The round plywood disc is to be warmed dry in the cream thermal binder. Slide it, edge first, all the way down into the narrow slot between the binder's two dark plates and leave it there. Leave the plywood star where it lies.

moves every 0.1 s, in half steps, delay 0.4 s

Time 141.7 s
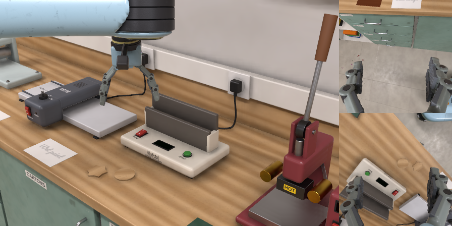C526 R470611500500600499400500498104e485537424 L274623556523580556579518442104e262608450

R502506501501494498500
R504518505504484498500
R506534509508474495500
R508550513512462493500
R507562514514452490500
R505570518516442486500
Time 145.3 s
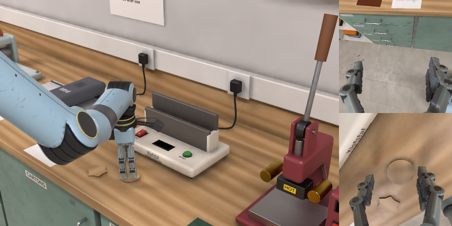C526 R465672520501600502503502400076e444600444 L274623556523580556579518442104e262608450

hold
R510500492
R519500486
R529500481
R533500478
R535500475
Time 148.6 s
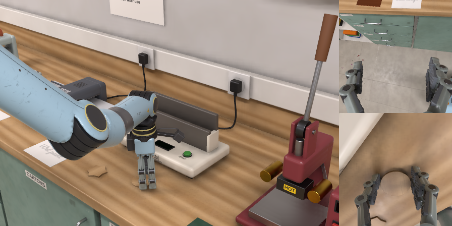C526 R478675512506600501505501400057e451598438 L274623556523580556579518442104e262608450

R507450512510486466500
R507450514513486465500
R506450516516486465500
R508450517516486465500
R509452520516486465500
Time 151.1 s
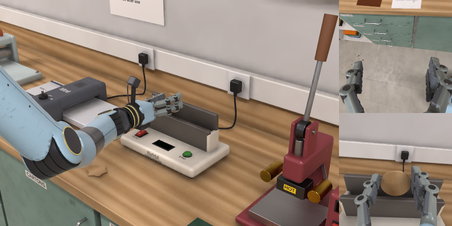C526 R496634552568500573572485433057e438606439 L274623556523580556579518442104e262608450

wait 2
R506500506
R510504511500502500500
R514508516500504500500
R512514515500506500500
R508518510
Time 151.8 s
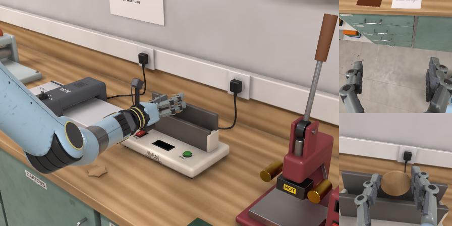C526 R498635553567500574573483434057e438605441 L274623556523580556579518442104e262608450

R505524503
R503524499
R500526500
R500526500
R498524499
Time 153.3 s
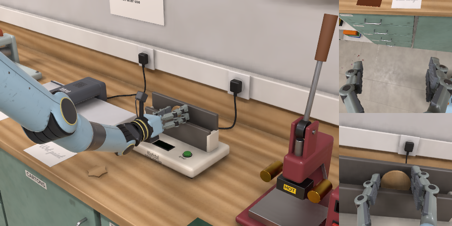C526 R500647557569500572571483432057e433599458 L274623556523580556579518442104e262608450

R502492494496502502500
R498476489493502507500
R488462482488500511500
R480454480486498515500
R475454476485498516500
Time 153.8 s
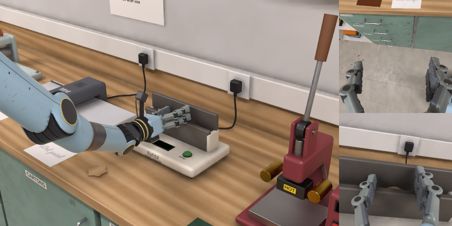C526 R501646557569500572571483432069e433600456 L274623556523580556579518442104e262608450

R475454476485500516500
R472448470481500519500
R467442462476500523500
R466450464477498521500
R474466474483498515500
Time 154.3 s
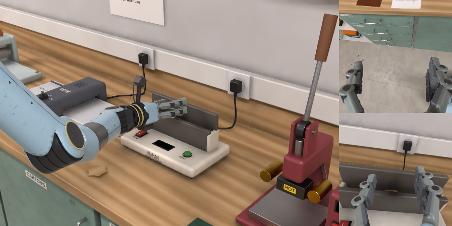C526 R496636552568517571573483434069e441605435 L274623556523580556579518442104e262608450

R490482486
R499494497496502502500
hold
hold
hold
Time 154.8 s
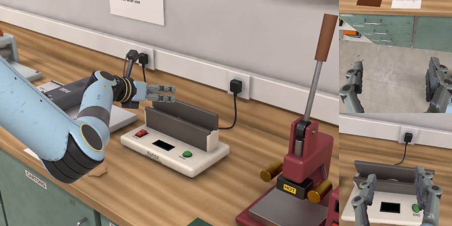C526 R488625544563540567577484438069e451600426 L274623556523580556579518442104e262608450

R501498498
R501498498
R502496497
hold
hold
hold
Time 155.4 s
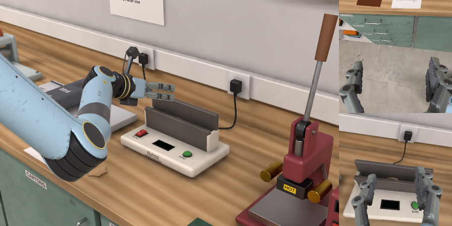C526 R488624544563541566576484437069e451600427 L274623556523580556579518442104e262608450

hold
hold
hold
hold
hold
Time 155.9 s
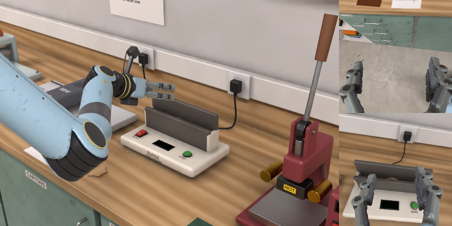C526 R488624543563541566576484437069e452600426 L274623556523580556579518442104e262608450

hold
hold
hold
hold
hold
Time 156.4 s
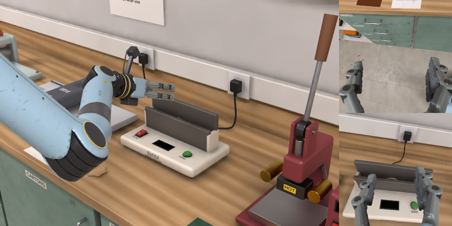C526 R488624543563541566576484437069e452600426 L274623556523580556579518442104e262608450

done
